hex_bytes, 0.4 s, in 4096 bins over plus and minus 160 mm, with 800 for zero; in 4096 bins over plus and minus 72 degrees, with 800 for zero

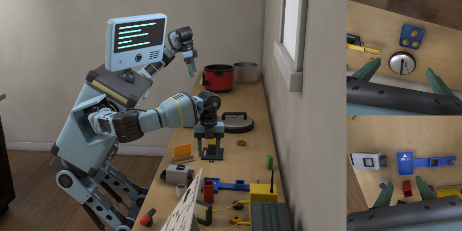R 117 638 1365, 0 100 1, 100 0 -3, 55. L 91 483 2058, 21 98 -4, 16 1 99, 110. Base. Camera 792, -1 33 94, 100 3 0

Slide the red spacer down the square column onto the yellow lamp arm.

8008008008008008008018008008008008008000008005FF805
